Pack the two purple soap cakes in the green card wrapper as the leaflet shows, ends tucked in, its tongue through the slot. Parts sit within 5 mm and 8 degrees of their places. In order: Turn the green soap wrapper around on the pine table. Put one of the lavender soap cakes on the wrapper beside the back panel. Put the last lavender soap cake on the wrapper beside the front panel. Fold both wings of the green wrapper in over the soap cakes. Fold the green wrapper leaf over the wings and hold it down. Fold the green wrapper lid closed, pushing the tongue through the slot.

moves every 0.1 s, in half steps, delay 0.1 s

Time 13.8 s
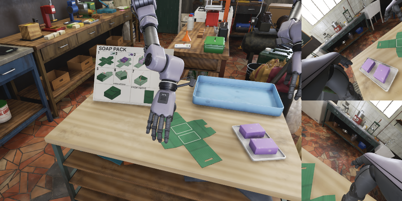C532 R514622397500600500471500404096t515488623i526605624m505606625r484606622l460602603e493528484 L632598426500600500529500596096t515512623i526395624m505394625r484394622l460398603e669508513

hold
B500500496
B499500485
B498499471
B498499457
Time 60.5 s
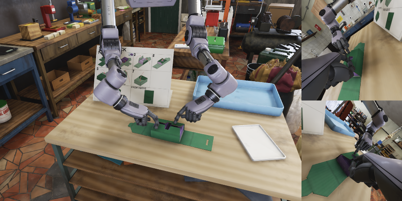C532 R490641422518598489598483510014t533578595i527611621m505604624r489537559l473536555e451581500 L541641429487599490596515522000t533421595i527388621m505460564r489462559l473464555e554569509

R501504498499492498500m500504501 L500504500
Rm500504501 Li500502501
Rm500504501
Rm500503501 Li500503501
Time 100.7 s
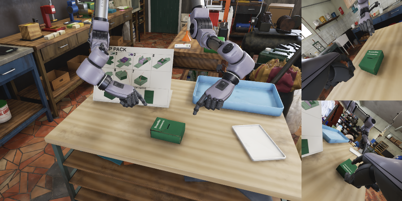C532 R478621432521598499598479495048t525523628i526608624m505563618r489544604l474535586e436574510 L556621424484599496578515561000t533421595i526390621m505460564r489462559l473464555e561562513

Rt493476495l489553508
Rm500510499l494526496
Rr499507499l498510496
hold
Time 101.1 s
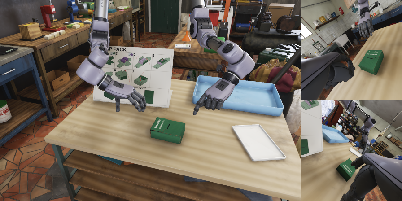C532 R478621432521598499598478495096t516488623i526604625m505605625r484603622l461598605e436574510 L556621424484599496578515561000t533421595i526390621m505460564r489462559l473464555e561562513

hold
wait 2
Lt500501500
Lt499510511i500500501m500501507r500501502
Lt495535527i500502502m500496532r501504516l501503508
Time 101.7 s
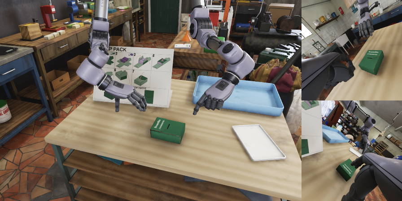C532 R478621432521598499598478495096t516487623i526604625m505606625r484606622l460602603e436574510 L556621424484599496578515561000t533422595i526390621m505460564r489462559l473464555e561562513

Lt491562530i499506503m500473553r500484551l500499533
Lt487567519i499505503m500441550r497451560l495471551
Lt487551504i500502501m500446527r495434540l487436539
Lt491532495r496453512l487438513
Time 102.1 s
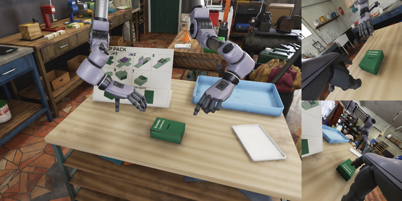C532 R478621432521598499598478495096t516487623i526604625m505606625r484606622l460602603e436574510 L556621424484599496578515561050t525479628i526394624m505434619r489448611l473461591e561562513

Lt495517496m500483500l493466495
Lr499488498l497488495
hold
hold
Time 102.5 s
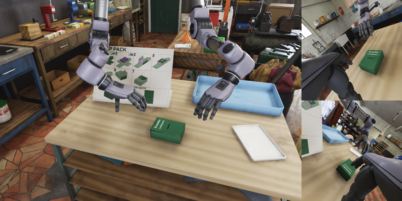C532 R478621432521598499598478495096t516487623i526604625m505606625r484606622l460602603e436574510 L556621424484599496578515561096t515512623i526395624m505396626r484399623l461401604e561562513

hold
hold
hold
hold
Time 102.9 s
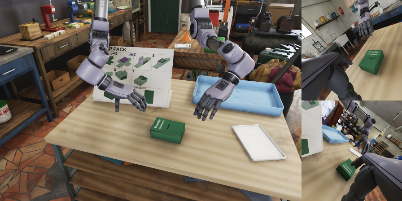C532 R478621432521598499598478495096t516487623i526604625m505606625r484606622l460602603e436574510 L556621424484599496578515561096t515512623i526395624m505394626r484394621l460398603e561562513

hold
hold
hold
hold
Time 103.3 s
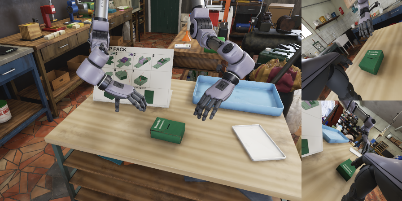C532 R478621432521598499598478495096t516487623i526604625m505606625r484606622l460602603e436574510 L556621424484599496578515561096t515512623i526395624m505394626r484394621l460398603e561562513

hold
hold
hold
hold
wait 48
done
